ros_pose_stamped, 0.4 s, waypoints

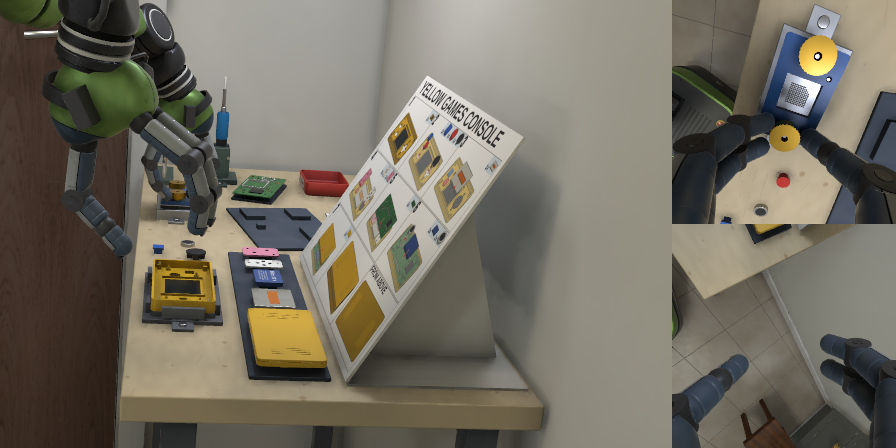R 455 -122 189, 44 10 -89, 90 -3 44, 59, tips 0 -38 145, 12 38 147, -12 38 147. L 235 561 45, -1 -2 -100, 83 56 -2, 23, tips 0 22 145, 12 -16 147, -12 -19 146. Base. Camera 761 -966 443, -17 95 -26, 97 20 9
right_pose: {position: {x: 0.4553, y: -0.1218, z: 0.1890}, orientation: {x: 0.691, y: 0.685, z: 0.195, w: 0.122}}
right_gripper: {position: 0.0593}
right_thumb: {thumb_x: 0.0000, thumb_y: -0.0385, thumb_z: 0.1451}
right_index: {index_x: 0.0115, index_y: 0.0379, index_z: 0.1466}
right_middle: {middle_x: -0.0115, middle_y: 0.0379, middle_z: 0.1466}
left_pose: {position: {x: 0.2350, y: 0.5615, z: 0.0448}, orientation: {x: -0.467, y: -0.884, z: 0.009, w: 0.001}}
left_gripper: {position: 0.0226}
left_thumb: {thumb_x: 0.0000, thumb_y: 0.0220, thumb_z: 0.1450}
left_index: {index_x: 0.0115, index_y: -0.0164, index_z: 0.1466}
left_middle: {middle_x: -0.0115, middle_y: -0.0190, middle_z: 0.1461}
base: {forward: 0.0000, left: 0.0000, turn_left: 0.000}

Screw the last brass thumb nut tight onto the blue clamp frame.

right_pose: {position: {x: 0.4552, y: -0.1216, z: 0.1889}, orientation: {x: 0.691, y: 0.685, z: 0.195, w: 0.123}}
right_gripper: {position: 0.0594}
right_thumb: {thumb_x: 0.0000, thumb_y: -0.0388, thumb_z: 0.1451}
right_index: {index_x: 0.0115, index_y: 0.0388, index_z: 0.1464}
right_middle: {middle_x: -0.0115, middle_y: 0.0388, middle_z: 0.1464}
left_pose: {position: {x: 0.2360, y: 0.5628, z: 0.0450}, orientation: {x: -0.319, y: -0.948, z: 0.000, w: 0.000}}
left_gripper: {position: 0.0000}
left_thumb: {thumb_x: 0.0000, thumb_y: 0.0036, thumb_z: 0.1380}
left_index: {index_x: 0.0115, index_y: -0.0034, index_z: 0.1411}
left_middle: {middle_x: -0.0115, middle_y: -0.0038, middle_z: 0.1410}
base: {forward: -0.0001, left: 0.0000, turn_left: 0.000}
